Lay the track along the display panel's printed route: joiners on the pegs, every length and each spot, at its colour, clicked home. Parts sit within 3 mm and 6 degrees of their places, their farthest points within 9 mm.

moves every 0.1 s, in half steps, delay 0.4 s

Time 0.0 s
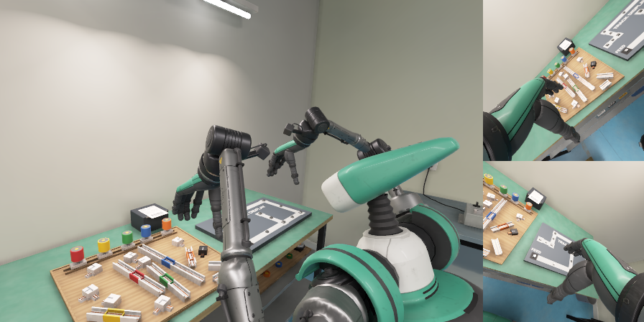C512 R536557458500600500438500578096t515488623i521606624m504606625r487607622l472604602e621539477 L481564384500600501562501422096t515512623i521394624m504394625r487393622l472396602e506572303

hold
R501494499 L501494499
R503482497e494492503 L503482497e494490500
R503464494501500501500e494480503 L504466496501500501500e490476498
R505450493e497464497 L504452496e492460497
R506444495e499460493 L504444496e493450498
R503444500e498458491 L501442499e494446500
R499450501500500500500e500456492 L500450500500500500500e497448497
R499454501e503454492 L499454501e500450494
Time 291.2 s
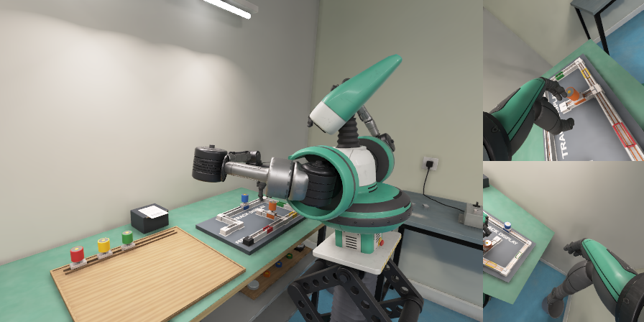C512 R599520573500600500425500567096t515488623i521606624m504606625r487607622l472604602e666540550 L529597524501600501441502419049t515485624i523421625m506421625r490460566l478461559e478541431

L403502442499464498500
L403500442499466498500
L403502442498464501500e511500421
L404500444498464501500
L402500444498464501500
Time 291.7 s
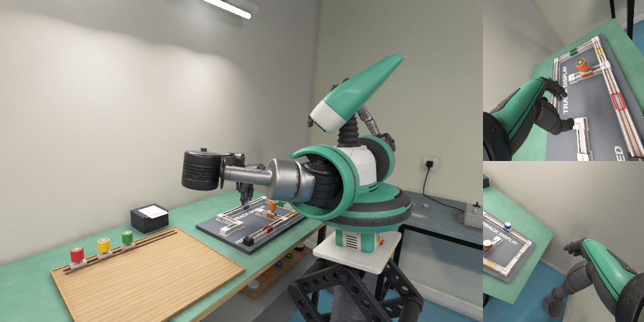C512 R599520572500600500425500567096t515488623i521606624m504606625r487607622l472604602e667540550 L506597510501600501467501406049t515485624i523421625m506421625r490460566l478461559e475540409

L402500444498466501500
L403500442498466501500
L403500442500464500500
L402500444500464500500
L402500444498464501500
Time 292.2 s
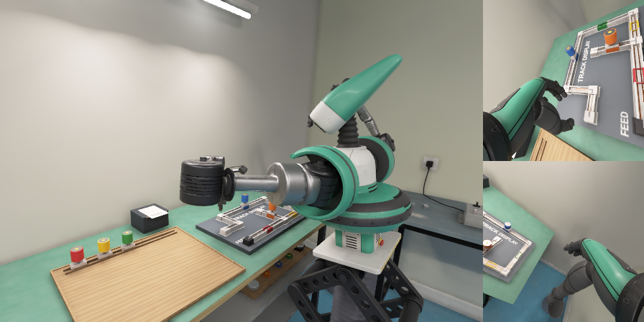C512 R599520573500600500425500567096t515488623i521606624m504606625r487607622l472604602e666540550 L481597496501600501498501400049t515485624i523421625m506422625r490460566l478461559e478541389

L402500444498464501500
L404500444498464501500
L404500444501464502500e508498483
L401500443501464502500
L401500443501464502500
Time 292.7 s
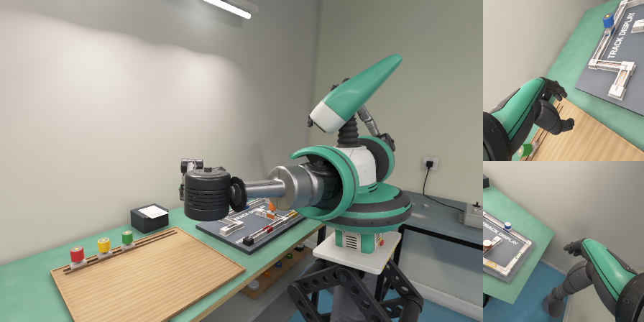C512 R599520573500600500425500567096t515488623i521606624m504606625r487607622l472604602e666540550 L456597482501600501529500404049t515485624i523421625m506422625r490460566l478461559e482544377

L401500443498466501500
L402500444498466501500
L402500444498464501500
L402500444499464503500
L402498444499464503500e489492520
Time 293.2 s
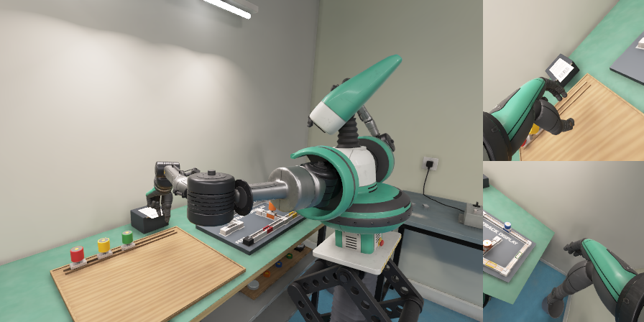C512 R599520573500600500425500567096t515488623i521606624m504606625r487607622l472604602e666540550 L431597468501600502557501418049t515485624i523421625m506422625r490460566l478461559e485545373

L402500444499464503500
L402500444501464502500
L402508444501464502500
L403512446499466503500
L411520451499470503500
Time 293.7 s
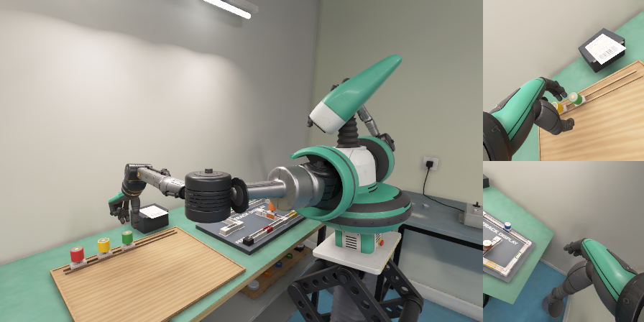C512 R599520573500600500425500567096t515488623i521606624m504606625r487607622l472604602e666540550 L406597453501600501579500439049t515485624i523421625m506422625r490460566l478461559e483545376

L425526458498474501500
L443528468498478501500
L458524479499484503500
L476518489
L489512496499496503500
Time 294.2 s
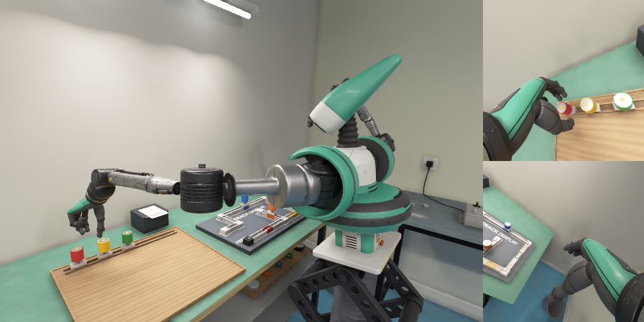C512 R599520573500600500425500567096t515488623i521606624m504606625r487607622l472604602e666540550 L382601440501600502593500464049t515485624i523421625m506422625r490460566l478461559e478545387

hold
hold
hold
hold
L499504498
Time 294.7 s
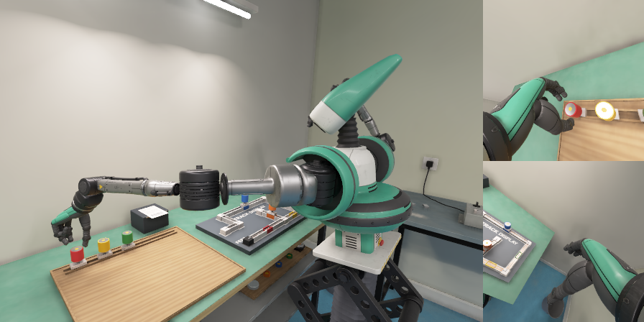C512 R599520573500600500425500567096t515488623i521606624m504606625r487607622l472604602e666540550 L374606436500600501597501474049t515485624i523421625m506422625r490460566l478461559e476548397

L499510498
L497522499502500499500
L498530501e497506512
L499536498
L500532500
L501528497
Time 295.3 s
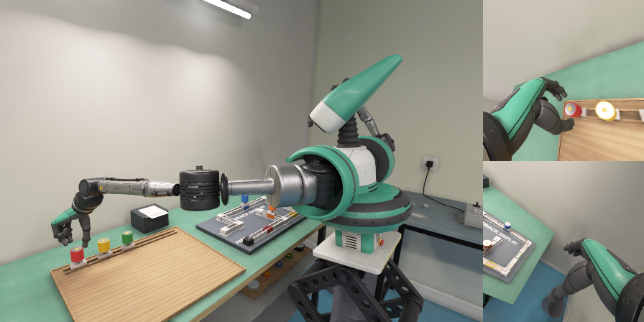C512 R599520573500600500425500567096t515488623i521606624m504606625r487607622l472604602e666540550 L374607436499600501597501474049t515485624i523421625m506422625r490460566l478461559e476549397

L500516500
L500508500
hold
hold
Lt500497500i500502500m500503500
